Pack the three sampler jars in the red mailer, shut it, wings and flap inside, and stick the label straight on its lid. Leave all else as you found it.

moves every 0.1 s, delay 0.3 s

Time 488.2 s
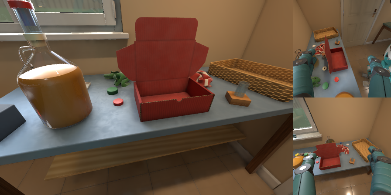C532 R576428282492541591600502507126t500425646i512574647m488574647e630444190 L462458337587549499496506400126t500575645i512426647m488426647e390480286 E512532

hold
hold
hold
hold
hold
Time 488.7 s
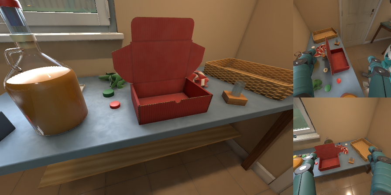C532 R576428282492541591600502507126t500425646i512574647m488574647e630443190 L462458337587549500496506400126t500575645i512426647m488426647e390480286 E512532

hold
hold
R499504504498500508500t500501500i500499500m500499500 L497503503493496497500t500498500i500502500m500502500
R497509509495499516500t500510500i500490500m500490500 L493507507486492493500t500490500i500510500m500510500
R495515515492499525500t500512500i500488500m500488500 L488511511479488489500t500488500i500512500m500512500
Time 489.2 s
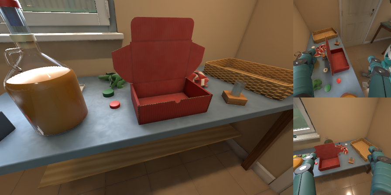C532 R576428282492541591600503507126t500425646i512574647m488574647e630443190 L462458337587549500496506400126t500575645i512426647m488426647e390480286 E512532

R494517517490499531500t500511500i500489500m500489500 L485512513473485486500t500489500i500511500m500511500
R494519517489500534500t500508499i500490499m500490499 L483512514470484484500t500492500i500511500m500511500
R494520516488501535500t500506500i500489500m500489500 L483511514469484483500t500494500i500511500m500511500
R493519514488501535500t500506500i500489500m500489500 L483510514469485483500t500494500i500511500m500511500
R493518513487502536500t500506500i500489500m500489500 L482510514468485483500t500494500i500511500m500511500
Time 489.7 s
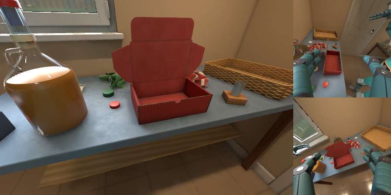C532 R573434288473546585590543506107t500437646i512561647m488561647e632449193 L457462342594533503513470406107t500562646i512439647m488439647e387486282 E512532

R493518512486502535500t500507500i500496500m500496500 L482509513468486482500t500493500i500504500m500504500
R493517510486502534500t500508500i500496500m500496500 L482507512469488481500t500493500i500504500m500504500
R493517509486502534500t500508500i500497500m500497500 L481507512469489481500t500492500i500503500m500503500
R493516508485502535500t500503500i500493500m500493500 L481506512468489480500t500497500i500506500m500506500
R493515507484503535500t500499500i500498500m500498500 L481506512468490479500t500500499i500502500m500502500
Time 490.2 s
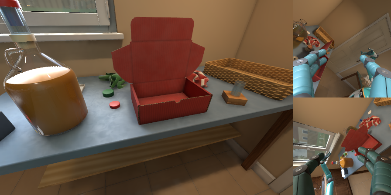C532 R569444295447538575545588487084t500447646i512548647m488548647e634465201 L447467349598507517516418444084t500553646i512452647m488452647e382496274 E512532

R493513506484503534500t500499500 L480507512469491478500t500500499
R493512506484502533500t500511499i500493499m500493499 L479508512469492478500t500489499i500507499m500507499
R494512505484502533500t500503500i500501500m500501500 L480508511470493478500t500497500i500499500m500499500
R496512505483502533500i500502500m500502500 L479508511471493477500
R497511504483502534500t500497500 L478509511471493475500
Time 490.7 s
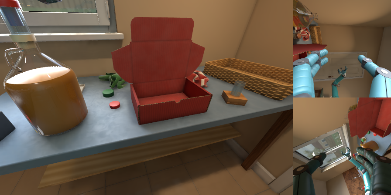C532 R565452299431518570483590460076t500451646i512544647m488544647e633481202 L437470357592487537485401501075t500549645i512456647m488456647e378503266 E512532

R498511504483502534500 L478511512471493475500
R499511504483502533500 L478513512471494475500
R502511505483503533500 L477515511472494474500
R504512506482504533500 L476516511472494473500
R507514507482505533500 L475519511473494473500
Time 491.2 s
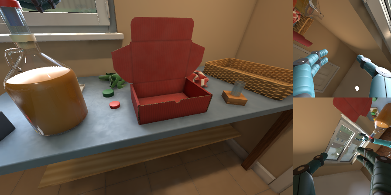C532 R564457302429495570437547439073t500454646i512544647m488544647e630494200 L425475364577476559443431545073t500546645i512456647m488456647e375507257 E512532

R510516507482506532500 L475520510474493473500
R513519508482507531500 L474522510474492472500
R515521509481508531500 L474523509475492472500
R514524509481509531500 L474526508475492471500
R511525508481509531500 L474526507476491471500
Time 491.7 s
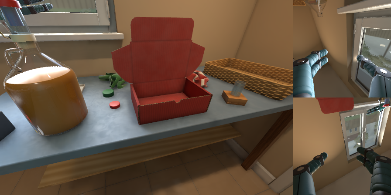C532 R568464306443480580422481440073t500454646i512545647m488545647e630496193 L411485370556478580417495556073t500546645i512455647m488455647e371507250 E512532

R508524507482507532500 L474527505477490470500
R506521505484506530500 L476526504479490472500
R503513502490504519500 L485517502487494483500
L495505501496498494500
L499501500
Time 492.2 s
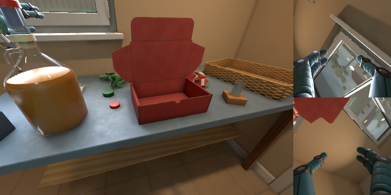C532 R574477311467483593445423467073t500454646i512545647m488545647e632490191 L396500374532494595426560529073t500546645i512455647m488455647e366503245 E512532

R500500500500500500500
hold
hold
R501508501494502514500 L490511501491495487500
R503517502488505528500e497512503 L480523501483490474500
R503522501486507534500e495516503 L477529500481488469500
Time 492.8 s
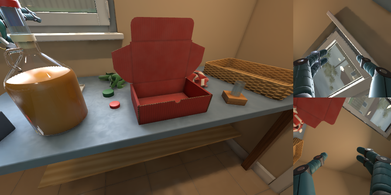C532 R575479311471485595454416473073t500454646i512545647m488545647e632491192 L393503374528498596431569522073t500546645i512455647m488455647e365502244 E512532

R503522500486507534500e494518503 L478528499482487469500
R504523499485508534500e493519503 L479527498482486468500
R504526499484509534500e492520503 L480529497482486468500
R503523499485510533500e491520505 L482525496483485469500
R502525498485510533500e490520506 L483526495483484468500
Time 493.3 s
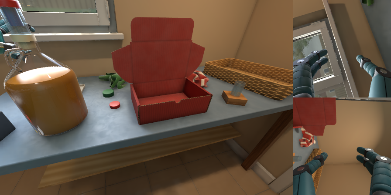C532 R577489311486495599502400495073t500454646i512545647m488545647e630497193 L383516374512517598471595487073t500546645i512455647m488455647e364499243 E512532

R502526498485511532500e490520507 L485527493484484468500e500498502
R502525497484512532500 L487523493485484468500e501499503
R502524496484513531500 L489522492484484469500e501498504
R502525496484514530500 L491522490484484469500e501499504
R502524496483515530500 L492520489484484469500e501499503
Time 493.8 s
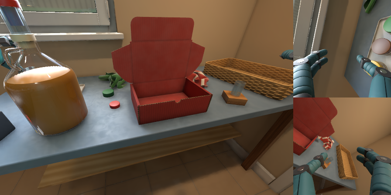C532 R578503310501519598561422515073t500454646i512545647m488545647e625508196 L373531371502543590535584459073t500546645i512455647m488455647e363495244 E512532

R503522495483516529500 L492517488484483469500
R503521494482518527500 L492515487484483469500
R503518494482517524500 L493514486485484471500
R503514495485514520500 L494510488488486476500
R503510496489511515500 L495506491491490483500
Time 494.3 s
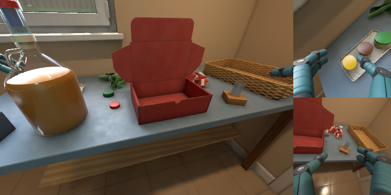C532 R580517308506550586596472509073t500454646i512545647m488545647e618518201 L369542364508566575584535460073t500546645i512455647m488455647e364495246 E512532

R501505498494506508500 L497503495495495491500
R500501499498502502500 L499501498
R500500500
hold
L500501500
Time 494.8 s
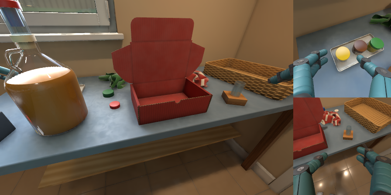C532 R581524305505568573600501492073t500454646i512545647m488545647e613522208 L367546359517574565597500474073t500546645i512455647m488455647e364497247 E512532

L502507502
L503514504
L505521507
L505526509
L505528510
L503526510
